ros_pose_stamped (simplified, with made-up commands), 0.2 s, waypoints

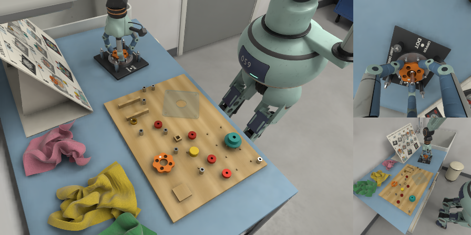R 476 -245 41, 0 0 -100, 100 3 0, 50, tips 0 -28 146, 22 11 146, -40 23 146. Base. Camera 739 479 606, -38 -52 -77, -85 53 6
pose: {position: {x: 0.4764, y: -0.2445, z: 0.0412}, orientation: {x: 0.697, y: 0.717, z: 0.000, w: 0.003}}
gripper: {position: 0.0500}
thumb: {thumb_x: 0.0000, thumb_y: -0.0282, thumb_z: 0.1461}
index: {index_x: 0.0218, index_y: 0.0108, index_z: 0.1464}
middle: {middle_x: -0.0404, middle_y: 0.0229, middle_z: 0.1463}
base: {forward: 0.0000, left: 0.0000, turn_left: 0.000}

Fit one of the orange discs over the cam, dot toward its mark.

pose: {position: {x: 0.4773, y: -0.2440, z: 0.0392}, orientation: {x: 0.696, y: 0.718, z: 0.000, w: 0.003}}
gripper: {position: 0.0353}
thumb: {thumb_x: 0.0000, thumb_y: -0.0259, thumb_z: 0.1454}
index: {index_x: 0.0184, index_y: 0.0080, index_z: 0.1450}
middle: {middle_x: -0.0388, middle_y: 0.0223, middle_z: 0.1458}
